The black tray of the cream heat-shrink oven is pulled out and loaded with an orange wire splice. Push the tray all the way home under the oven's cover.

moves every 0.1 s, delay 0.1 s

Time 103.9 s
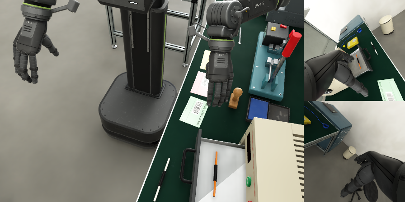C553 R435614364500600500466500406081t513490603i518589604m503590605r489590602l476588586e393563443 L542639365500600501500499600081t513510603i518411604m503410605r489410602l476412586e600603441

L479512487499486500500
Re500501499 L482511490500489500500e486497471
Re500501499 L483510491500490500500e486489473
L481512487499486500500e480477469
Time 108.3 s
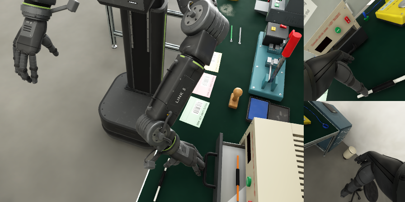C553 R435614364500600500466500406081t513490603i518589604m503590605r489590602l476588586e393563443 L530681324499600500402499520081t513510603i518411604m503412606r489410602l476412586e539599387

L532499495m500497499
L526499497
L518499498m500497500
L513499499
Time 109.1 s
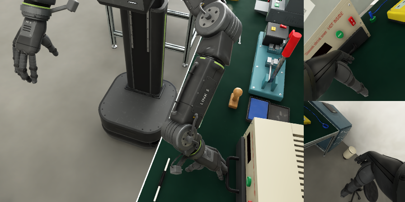C553 R435614364500600500466500406081t513490603i518589604m503590605r489590602l476588586e393563443 L543681321500600500402500520081t513510603i518411604m504414606r489410602l476412586e545600388

Lm500492498
hold
L500499501m500490498
L489496503m499490497
L476491506m499490497
L461477509m499491497
L453463511m501500500e482477498
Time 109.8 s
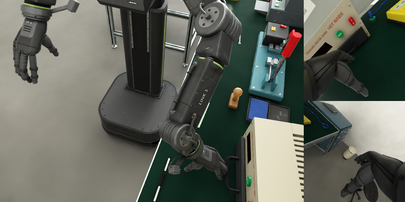C553 R436614364500600500466500406081t513490603i518589604m503590605r489590602l476588586e393563443 L539680322500600500402500520081t513510603i518411604m503405604r489410602l476412586e544599388

L454454511m501505501e480469500
L462452510m500506502e478465501
L476465507m500504501e483474502
L488479504e488485501
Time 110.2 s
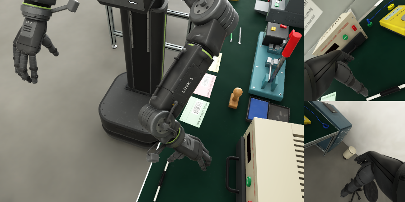C553 R435614364500600500466500406081t513490603i518589604m503590605r489590602l476588586e393563443 L527669324500600500402500520081t513510603i518411604m503408605r489410602l476412586e540591388

hold
hold
hold
hold
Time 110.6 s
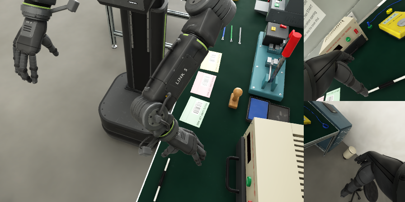C553 R435614364500600500466500406081t513490603i518589604m503590605r489590602l476588586e393563443 L524664325500600500402500520081t513511603i518411604m503410605r489410602l476412586e537587389

hold
hold
hold
hold
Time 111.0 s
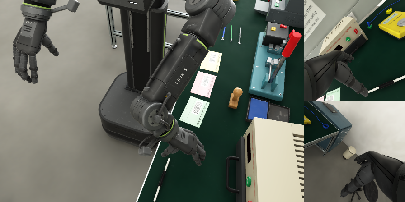C553 R435614364500600500466500406081t513490603i518589604m503590605r489590602l476588586e393563443 L524664325500600500402500520081t513511603i518411604m503410605r489410602l476412586e537587389

hold
hold
hold
hold
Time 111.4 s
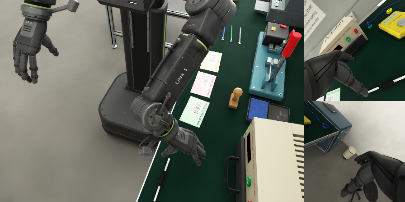C553 R435614364500600500466500406081t513490603i518589604m503590605r489590602l476588586e393563443 L524664325500600500402500520081t513511603i518411604m503410605r489410602l476412586e537587389

done
